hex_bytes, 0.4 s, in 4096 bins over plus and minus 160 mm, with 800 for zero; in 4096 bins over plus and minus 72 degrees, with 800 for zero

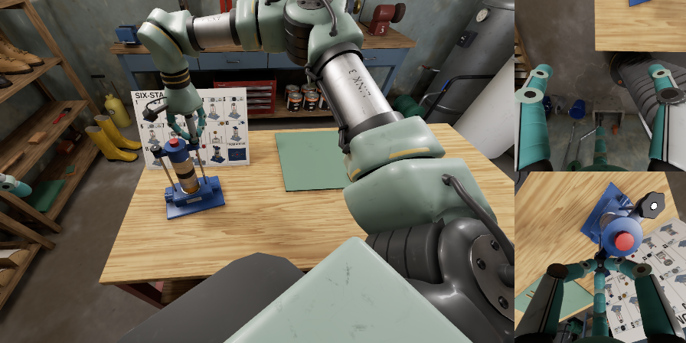R -179 368 464, 0 100 1, -43 -1 90, 15, tips 0 -14 145, 14 8 145, -15 7 146. L -411 244 137, 0 100 0, 82 0 57, 142, tips 0 82 147, 71 -41 147, -71 -41 147. Base. Head -35 48. Camera 639, 0 74 67, 100 0 0

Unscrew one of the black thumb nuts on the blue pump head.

8008008007FE8007EEFFF800800800800800800800800800800800800800800800000800800800800800800800800800800800800800800
